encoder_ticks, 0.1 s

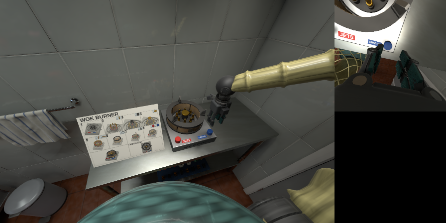R joints 160 53 14 134 -76 -63 46, 516 -354 197, 3 -9 -100, 11 -99 10, 44. Torso joints 676. Base. Camera 131 -13 679, 72 -11 -69, -16 -99 0
3864,2651,2203,3576,1189,1336,2576,44,676,0,0,2048

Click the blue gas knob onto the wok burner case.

3889,2650,2210,3569,1220,1311,2557,44,677,0,0,2048
